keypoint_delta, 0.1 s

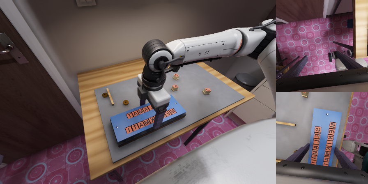R 45 395 246, 0 100 0, 41 0 -91, 108. L -418 318 34, 0 100 0, 90 0 43, 128. Base. Head -25 47. Camera 458, 0 73 68, 100 0 0

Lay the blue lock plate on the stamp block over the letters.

R500502500504500491496500509 L500500500 B500500500 E501500
